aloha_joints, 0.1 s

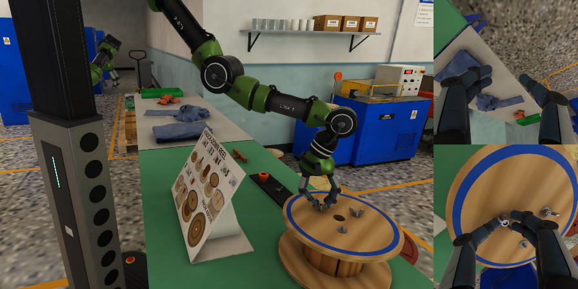R joints 82 35 46 -6 -106 -13, 156 -775 967, 8 -22 -97, 34 -91 23, 16, tips 0 -17 146, 12 16 146, -12 16 147. L joints 22 -11 134 -43 -97 -111, 365 421 1157, 21 15 -97, -20 97 11, 46, tips 0 32 146, 12 -31 146, -12 -31 146. Torso joints 843. Base. Camera -558 -888 1385, 78 51 -36, 55 -83 1
[0.377, -0.198, 2.345, -0.751, -1.685, -1.943, 0.36, 0.000, 0.032, 0.146, 0.012, -0.031, 0.146, -0.012, -0.031, 0.146, 1.431, 0.603, 0.794, -0.097, -1.847, -0.223, 0.13, 0.000, -0.017, 0.146, 0.012, 0.016, 0.146, -0.012, 0.016, 0.147, 0.843, 0.000, 0.000, 0.000]

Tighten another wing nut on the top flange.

[0.376, -0.198, 2.345, -0.751, -1.685, -1.942, 0.36, 0.000, 0.032, 0.146, 0.012, -0.031, 0.146, -0.012, -0.031, 0.146, 1.454, 0.614, 0.776, 0.209, -1.811, 0.454, 0.10, 0.000, -0.015, 0.145, 0.012, 0.017, 0.146, -0.012, 0.015, 0.146, 0.843, 0.000, 0.000, 0.000]
